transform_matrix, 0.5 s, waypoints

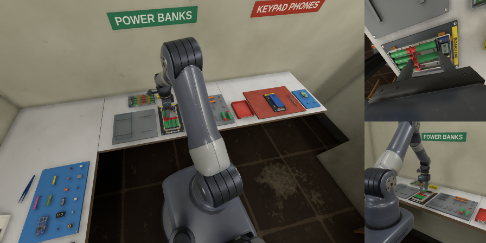R 551 51 837, -9 0 -100, 99 -11 -9, 64. Base. Camera 9 132 1525, 53 -17 -83, -31 -95 0
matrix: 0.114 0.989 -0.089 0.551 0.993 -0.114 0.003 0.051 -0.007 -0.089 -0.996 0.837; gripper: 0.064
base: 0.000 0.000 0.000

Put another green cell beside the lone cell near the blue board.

matrix: 0.113 0.994 -0.001 0.552 0.994 -0.113 -0.003 0.051 -0.003 -0.001 -1.000 0.827; gripper: 0.056
